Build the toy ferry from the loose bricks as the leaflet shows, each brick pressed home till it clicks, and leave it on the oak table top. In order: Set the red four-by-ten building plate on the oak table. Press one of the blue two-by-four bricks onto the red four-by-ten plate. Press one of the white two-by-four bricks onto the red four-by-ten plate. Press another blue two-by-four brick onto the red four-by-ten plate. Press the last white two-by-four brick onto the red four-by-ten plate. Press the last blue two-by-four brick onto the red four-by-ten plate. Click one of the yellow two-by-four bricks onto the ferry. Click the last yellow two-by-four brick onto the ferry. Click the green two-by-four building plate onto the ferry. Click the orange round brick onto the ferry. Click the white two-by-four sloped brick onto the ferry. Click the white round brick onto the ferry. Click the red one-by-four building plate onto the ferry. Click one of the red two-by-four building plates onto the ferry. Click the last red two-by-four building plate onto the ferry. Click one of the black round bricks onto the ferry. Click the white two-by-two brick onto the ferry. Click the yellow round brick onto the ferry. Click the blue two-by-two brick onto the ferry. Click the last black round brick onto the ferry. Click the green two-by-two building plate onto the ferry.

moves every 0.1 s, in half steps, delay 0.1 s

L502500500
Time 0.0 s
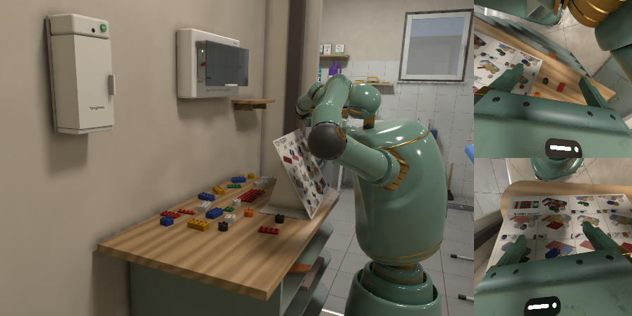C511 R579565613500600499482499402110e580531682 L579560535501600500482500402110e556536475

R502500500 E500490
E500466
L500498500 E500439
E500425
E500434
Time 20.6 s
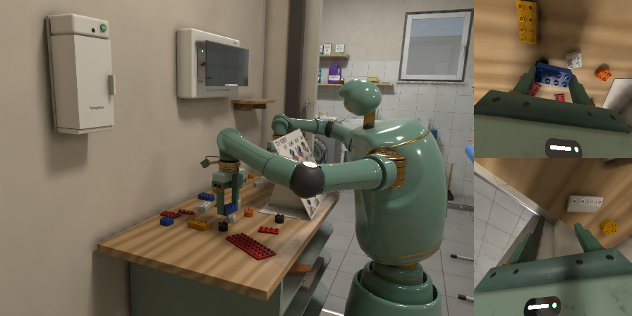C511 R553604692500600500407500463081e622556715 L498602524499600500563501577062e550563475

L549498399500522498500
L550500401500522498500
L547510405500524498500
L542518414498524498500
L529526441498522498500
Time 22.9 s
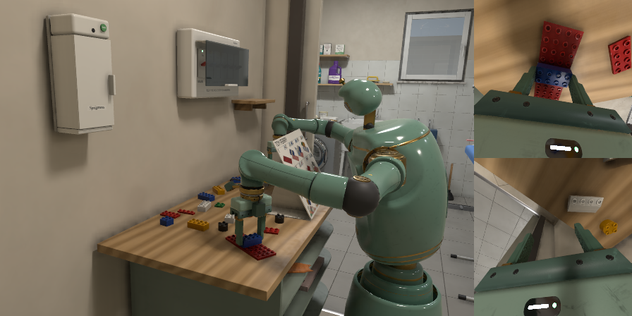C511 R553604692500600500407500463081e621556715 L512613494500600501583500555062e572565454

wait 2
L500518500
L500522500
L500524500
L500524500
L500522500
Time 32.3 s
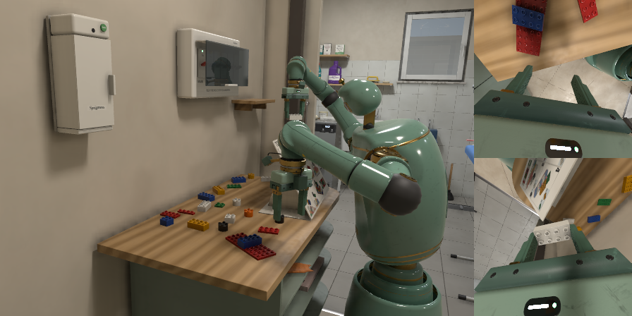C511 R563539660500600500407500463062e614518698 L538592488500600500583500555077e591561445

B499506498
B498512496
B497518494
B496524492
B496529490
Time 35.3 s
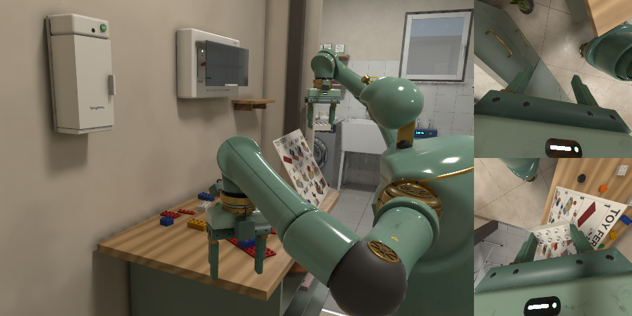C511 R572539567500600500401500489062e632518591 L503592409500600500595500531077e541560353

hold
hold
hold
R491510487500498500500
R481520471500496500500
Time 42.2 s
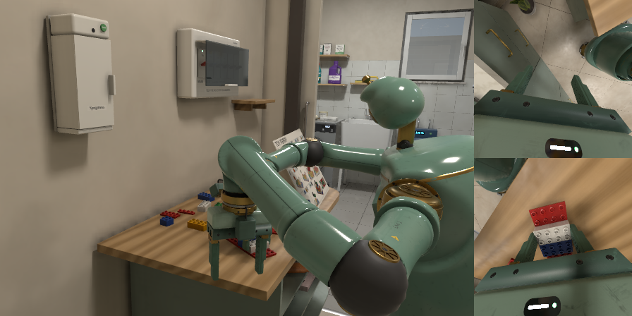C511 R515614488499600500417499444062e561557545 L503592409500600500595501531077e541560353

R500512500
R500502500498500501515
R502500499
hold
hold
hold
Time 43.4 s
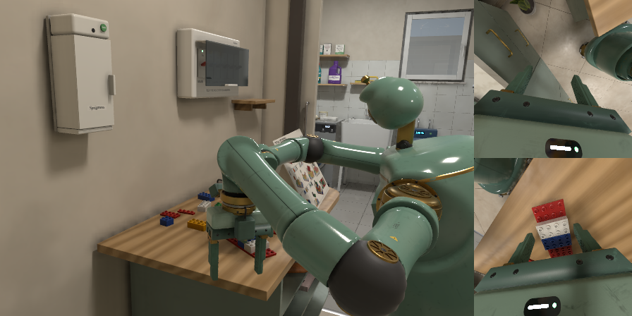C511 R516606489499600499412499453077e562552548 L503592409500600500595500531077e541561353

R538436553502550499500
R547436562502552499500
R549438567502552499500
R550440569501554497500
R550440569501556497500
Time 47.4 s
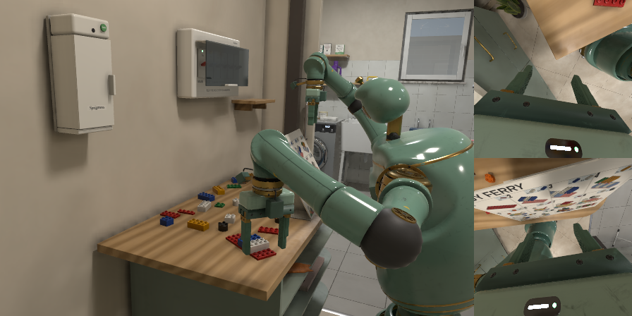C511 R572540607500600500533500594077e625521642 L520592442500600500591500542077e566560394

B512432522
B512433522
B512436521
B511439520
B510444518
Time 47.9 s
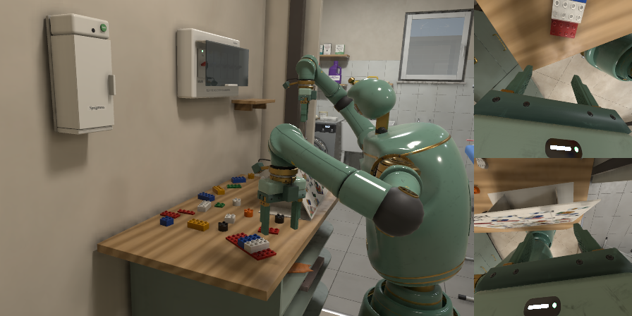C511 R569540637500600500525500597077e619521676 L531592468500600499587501549077e581560423

B509450516
B508456515
B507463513
B505471509
B503479506
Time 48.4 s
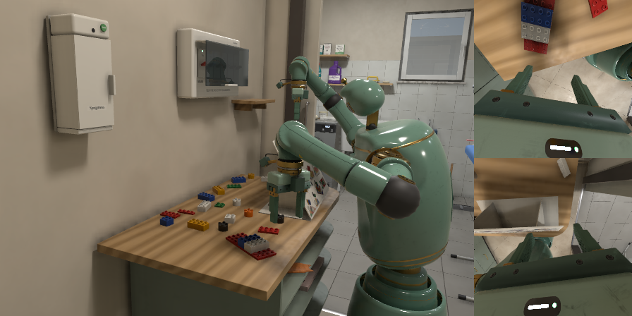C511 R565540657500600499520500598077e614521696 L537592486500600499584501554077e588560442

B502488504
hold
hold
hold
hold
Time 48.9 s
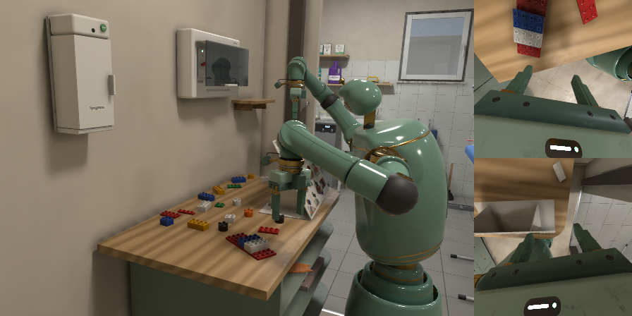C511 R564539660500600500519500598077e613521699 L538592489500600499584500555077e589560445

hold
hold
R520500508501500504500
R541502518501500506500
R560508535502500512500
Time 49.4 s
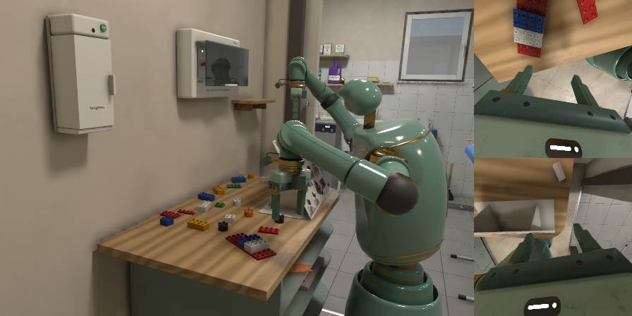C511 R567540661498600500519500598077e617523701 L537592489500600500584500555077e589560445

R567516547504498518500
R551536561503494522500
R520556565503486526472
R477568558503480524500
R444570546502480520500
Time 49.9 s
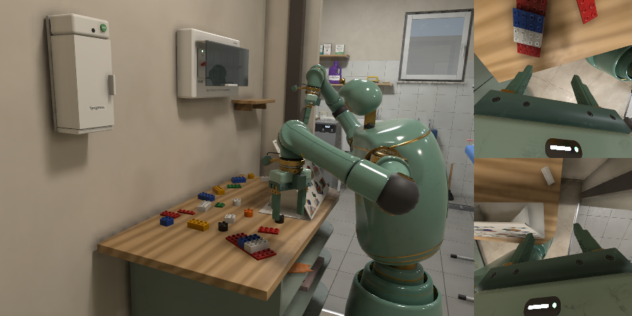C511 R578548674481598502513501599072e633537711 L538592489500600500584500555077e589560445

R426566536502482518500
R418562529501482516500
R415560526499484515500
R413560526499484516500
R413560526499484516500
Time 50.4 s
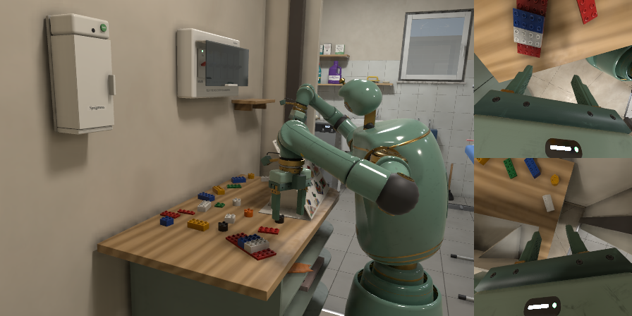C511 R557568685464593497494501600049e633551715 L538592489500600499584500555077e589560445

R415562526497484517500
R413562524497484517500
R413560524497484517500
R413560524497486515500
R417560523497486515500
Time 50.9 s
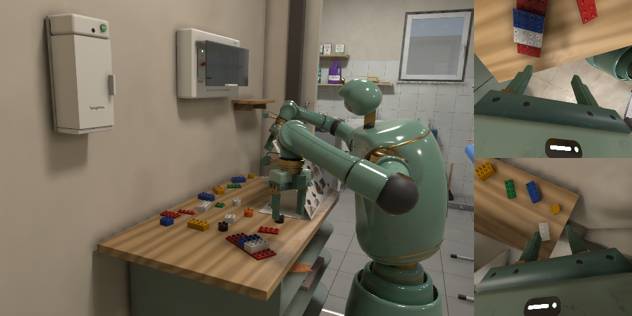C511 R534585692453588489479500598049e626556715 L538592489500600499584500555077e589560445

R427562521497486515500
R440562516497486515500
R463552510497488513500
R482538504498494509500
R494518501499498504500
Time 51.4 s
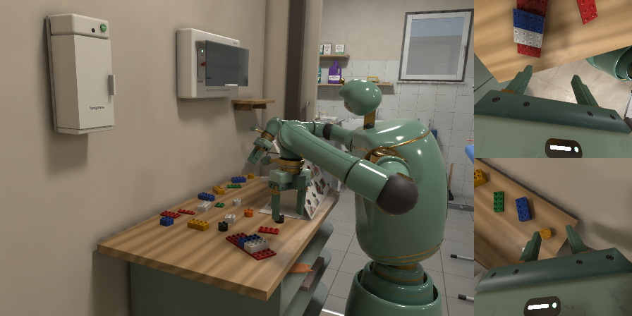C511 R519601697446582481467500594049e620560714 L538592489500600499584500554077e589560445

hold
hold
hold
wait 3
R492500481
R479500459
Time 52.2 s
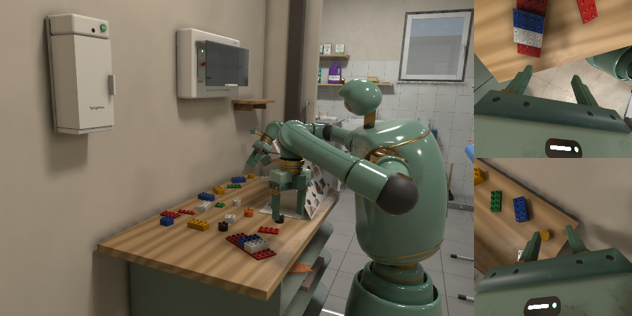C511 R518602697445581480467500594049e620561714 L538592489500600499584500555077e589560445

R467500437
R459500423
R459498419
R461498422e447490478
R469498439
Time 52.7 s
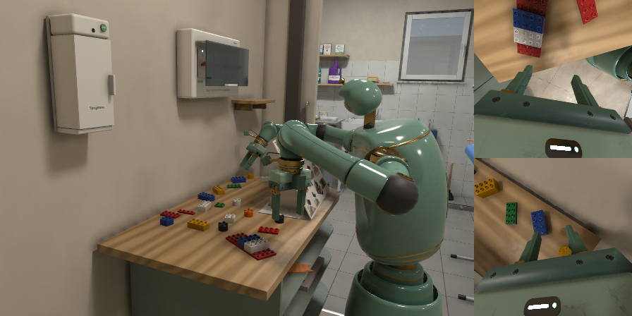C511 R507603678445581480467500594049e606559709 L538592489500600499584500555077e589560445

R479498459
R490498480
hold
hold
R502500500
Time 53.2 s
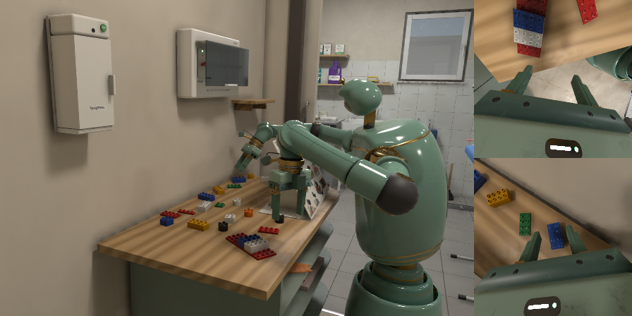C511 R503603670445581480466500594049e601559707 L538592489500600499584500555077e589560445

hold
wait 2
R502514500
R500532498
R500540498
R500538500
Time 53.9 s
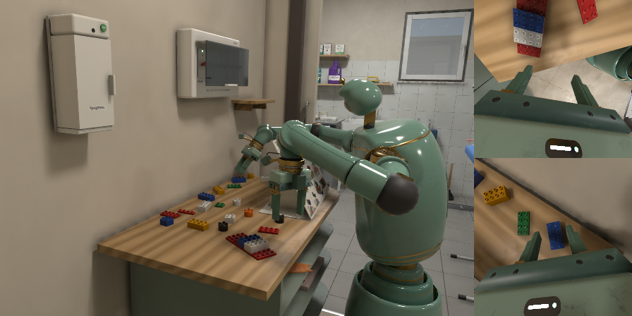C511 R503607670445581480466500594049e601561707 L538592489500600499584500555077e589560445

R500534500
R500530500
R502518500
R502504500
hold
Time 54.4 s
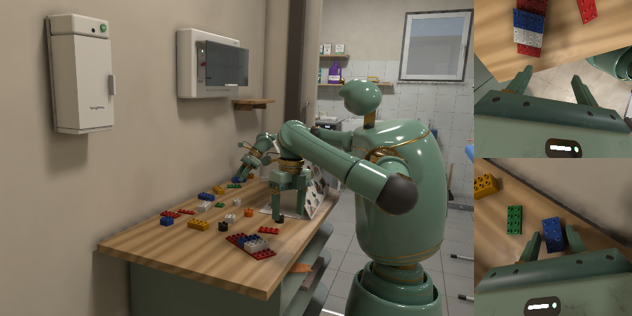C511 R503615670445581480466500594049e601564707 L538592489500600499584500555077e589560445

R502500500500500500460
R500500500500500500460
R500498500500500500469
hold
hold
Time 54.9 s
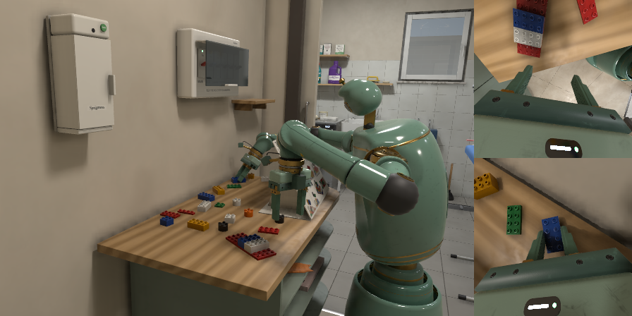C511 R503615670445581480466500594031e601564707 L538592489500600499584500555077e589560445

hold
R502480500
R504458499
R517446492
R532444485
R557458472
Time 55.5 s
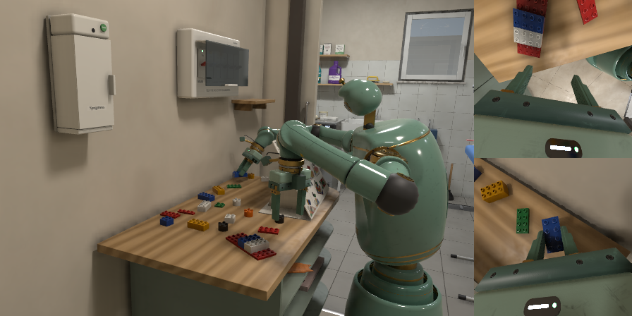C511 R506605668444581480467500594031e603560708 L538592489500600499584500555077e589560445

R577478459e545488519
R583498458e544494517
R576512462e540500514
R552522473
R528532486
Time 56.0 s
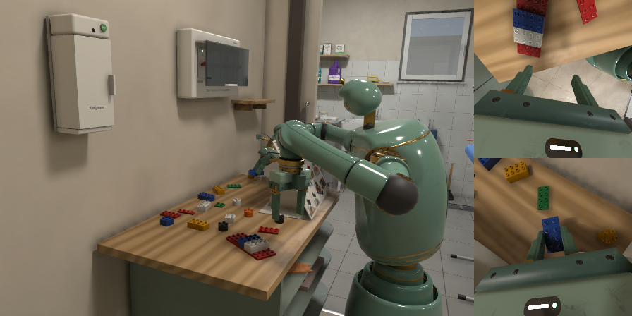C511 R525604658444580480467500594031e614559712 L538592489500600499584500555077e589560445

R509536494
R502532500
R502526500
R502520500
R500514500
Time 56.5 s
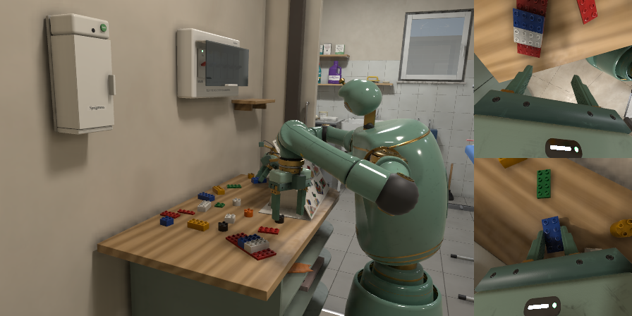C511 R526613658444581480466500594031e614562713 L538592489500600499584500555077e589560445

R500510500
hold
R502500500500500500519
hold
hold
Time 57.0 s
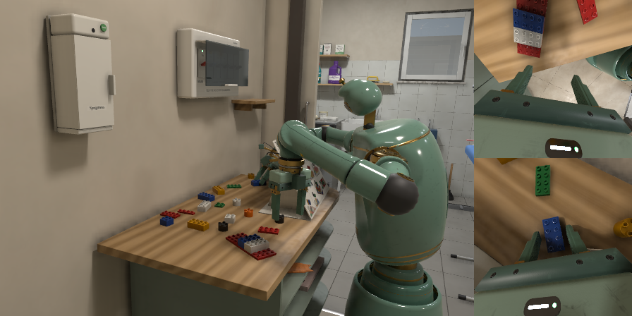C511 R526614658445581480466500594050e614563713 L538592489500600499584500555077e589560445

hold
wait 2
R502484502506500489500
R505468503510502478500
R507464505508516472500
R506468509506534472500
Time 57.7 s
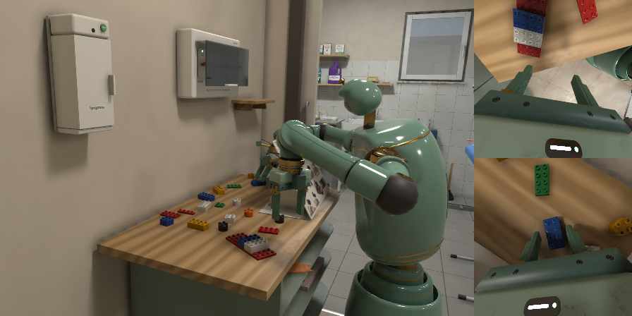C511 R527609658455588486471500596050e608558711 L538592489500600499584500555077e589560445

R503478514505548476500
R500488518504556481500
R497494523500560482500
R497498523498560482500e467478478
R497498517496560482500
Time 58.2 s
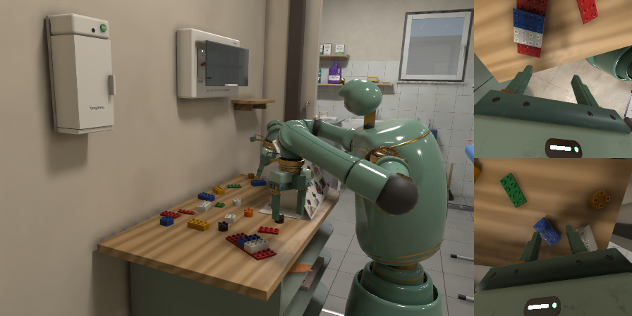C511 R526606664472596506522501597050e599552705 L538592489500600499584501554077e589560445

R500496510497560484534
R502496500495558485500
R502496491491558486500
R504496481489558486500
R505496473487558488500
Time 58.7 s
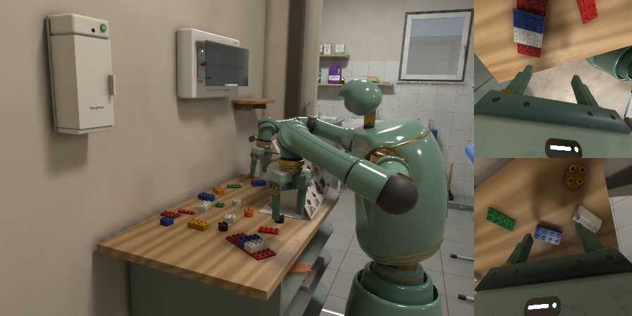C511 R527605663491599509572500570084e591551700 L538592489500600499584500555077e589560445

R503498475488556490500
R504500481488550492500
R504502489491538494500
R501500494493524497500
R502500498496512499500
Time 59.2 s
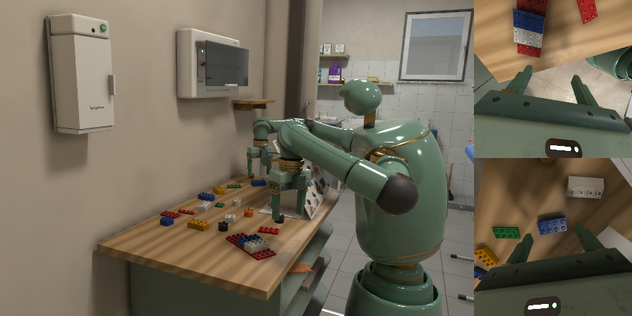C511 R527605658500600501594500535084e588553698 L538592489500600499584500555077e589560445

hold
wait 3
R500498500
hold
hold
R500512498500498500500
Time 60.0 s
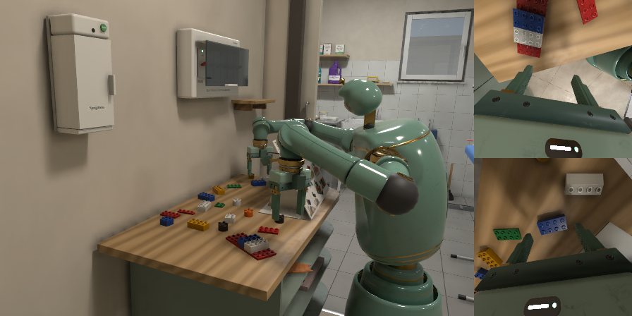C511 R527605658500600500594500534084e588553698 L538592489500600499584500555077e589560445

R498526498500494500500
R498534498
R500534500
R502528500
R502524500
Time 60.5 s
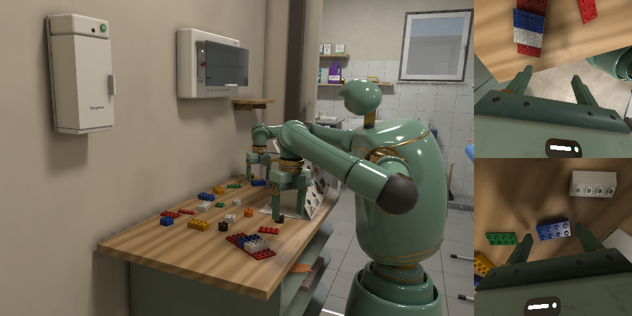C511 R527614658500600500593500536084e587557698 L538592489500600499584500555077e589560445

R500514500
hold
hold
R502498500500500500460
R502498500500500500460
R502498500500500500460
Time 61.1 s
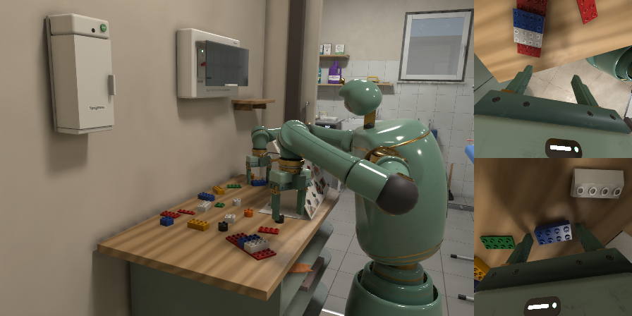C511 R527616658500600500593500536069e587558698 L538592489500600499584500555077e589560445

R502498500500500500490
R500500500500500500490
R500500500500500500490
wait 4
R502478500
R502454502
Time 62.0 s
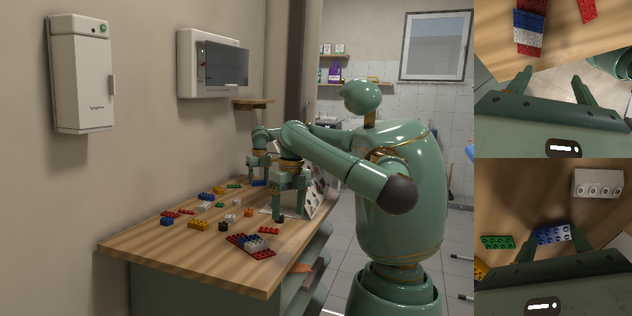C511 R527616658500600500593500536062e587559698 L538592489500600499584500555077e589560445

R509432502
R518418507
R531408512
R544402515
R550402516
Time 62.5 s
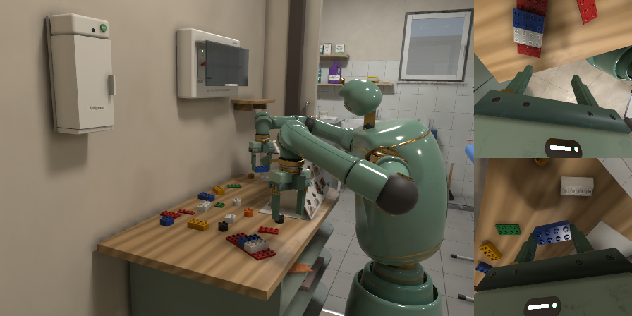C511 R531594660499600500593501536062e593546700 L538592489500600499584500555077e589560445

R553402518
R553402518
R553404518
R552404514
R553402509
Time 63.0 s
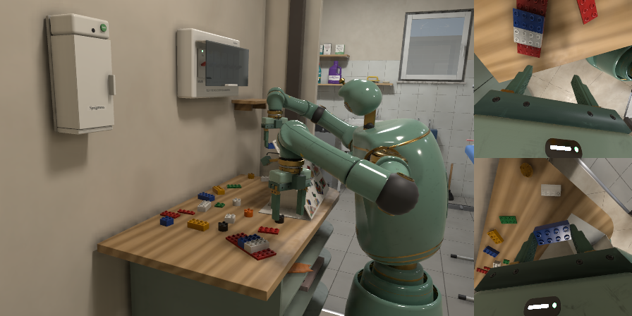C511 R545568664499600500593501536062e604534702 L538592489500600499584500555077e589560445

R554402503
R554404495
R552408485
R549420480
R539458482
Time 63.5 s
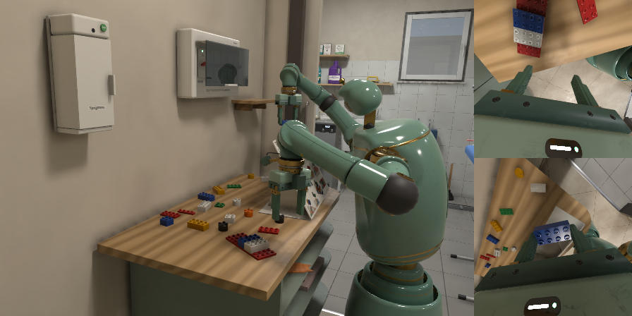C511 R559542663499600500593501536062e614519698 L538592489500600499584500555077e589560445

R526494486
R511506496
R504502499
hold
hold
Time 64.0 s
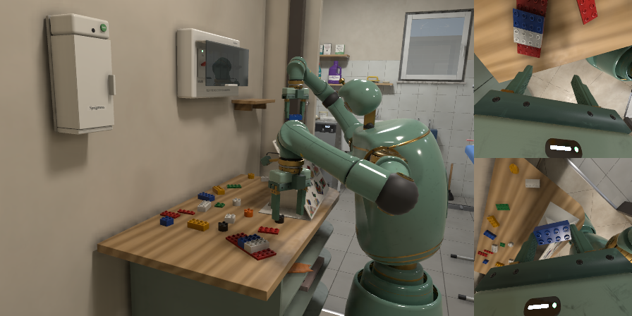C511 R564539661500600500593500536062e615519698 L538592489500600499584500555077e589560445

hold
B500503499
B499508497
B498515495
B497521493
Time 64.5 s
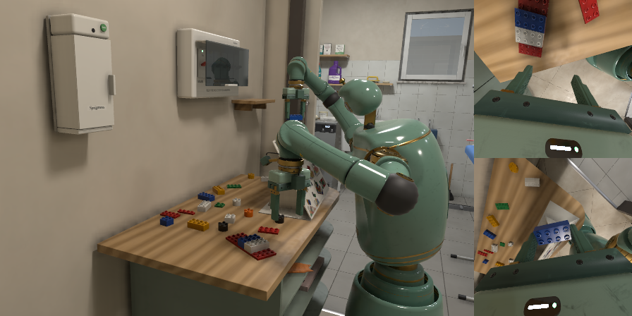C511 R564540658500600500594500535062e616519695 L537592487500600499584501554077e588560442

B496526491
B495532489
B495538487
B494542485
B494546484
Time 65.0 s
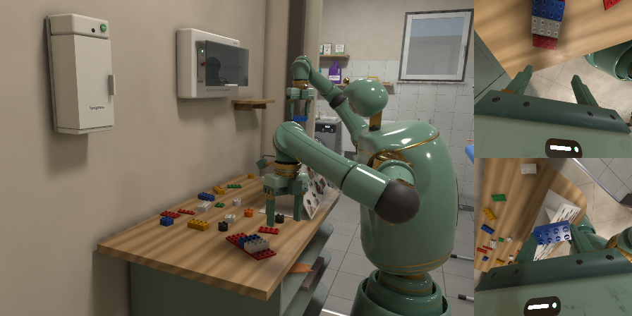C511 R567539643500600500595500531062e620519678 L532592473500600499587500550077e581560426

R502500499 B494550483
B493553482
B492555481
B492556480
B493558480
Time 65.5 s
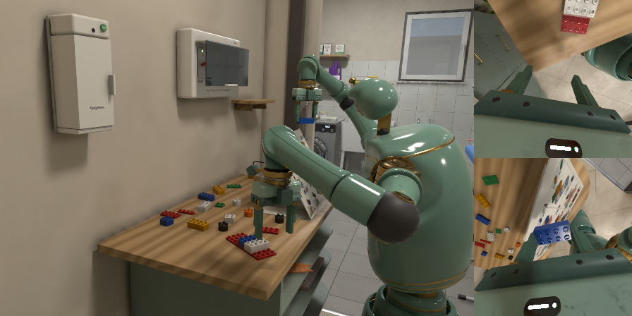C511 R570539620500600500597500524062e626519651 L523592453500600499590500544077e569560403

B493559480
B492558481
B492557481
B493554481
B493552481
